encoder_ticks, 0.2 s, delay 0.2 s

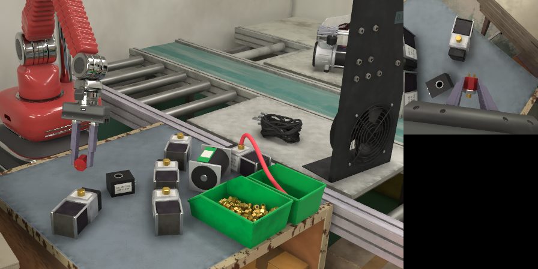R joints 12 29 105 -24 34 63, 606 -183 92, 19 -27 -94, -83 -55 -1, 36. Camera 1886 -933 838, -66 63 -41, 68 73 3
2179,2375,3242,1776,2439,2770,36

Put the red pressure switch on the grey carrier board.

2095,2298,3264,1800,2492,2748,0
